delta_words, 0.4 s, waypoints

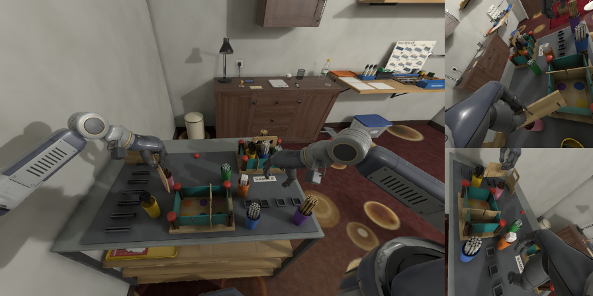R 182 435 326, 0 100 0, -74 0 67, 42, tips 15 18 124, 24 75 125, 6 76 125, -10 40 66, -21 40 59. L -230 427 386, 0 100 0, -78 0 -63, 0, tips 15 -38 124, 24 -51 126, 7 -53 125, -10 -42 56, -22 -42 51. Base. Camera 646, 0 67 74, 100 0 0

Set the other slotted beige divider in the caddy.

R right 0 close 1t500500500i500500500m500500500r500500500l500500500 L right 96 down 8 near 44 cw 29t501486495i498509497m499505498r500500500l500500500 B500500500
